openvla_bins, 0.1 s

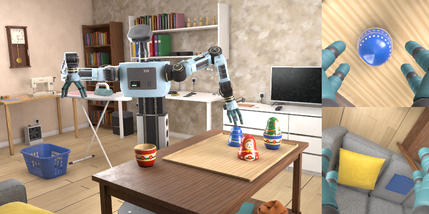R -516 -69 1898, 3 98 17, 97 1 -24, 112, tips 19 -66 131, 19 66 131, -19 66 131, -19 -66 131. L 455 88 1932, 31 93 18, 8 16 -98, 79, tips 19 47 131, 19 -47 131, -19 -47 131, -19 47 131. Base. Camera 1339, -3 -99 -17

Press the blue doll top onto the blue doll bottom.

128 128 128 128 128 128 255 128 128 128 128 128 128 128 128 128 128 128 128 128 139 130 128 128 128 180 128 128 128 128 128 128 128 128 128 128 128 128 128 128 128
